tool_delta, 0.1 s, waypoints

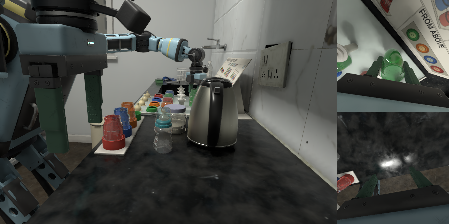R -116 97 257, 0 100 1, -7 1 -100, 89. L 145 210 1041, 1 100 0, 53 -1 -85, 54. Base. Camera 276, 1 27 96, 100 -3 0

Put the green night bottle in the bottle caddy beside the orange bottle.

R500500501500500500500 L487504420500500500490 B500500500
